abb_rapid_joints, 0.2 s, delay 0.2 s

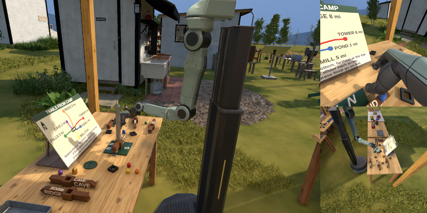R joints 38 -2 90 15 -41 26, 554 -268 100, 49 25 -84, 50 -87 3, 36, tips 20 18 149, 20 94 150, 8 53 89, -13 49 80. Torso joints 760. Base. Camera 326 1083 740, -6 -94 -33, -100 5 5
MoveAbsJ [38.2,-1.5,89.7,15.1,-40.6,25.9], vmax, fine, tool0;
g_MoveTo 36.3;
Set_thumb [19.7,18.1,148.6];
Set_index [19.8,94.3,150.3];
Set_middle [8.0,52.7,89.4];
Set_ring [-13.3,48.5,79.6];
Set_torso [759.9];
Set_base [0.0,0.0,0.0];

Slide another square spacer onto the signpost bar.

MoveAbsJ [33.6,3.1,82.2,-9.9,-35.9,59.9], vmax, fine, tool0;
g_MoveTo 36.4;
Set_thumb [19.9,18.0,148.6];
Set_index [19.8,94.7,150.3];
Set_middle [8.0,52.9,89.2];
Set_ring [-13.3,48.4,79.0];
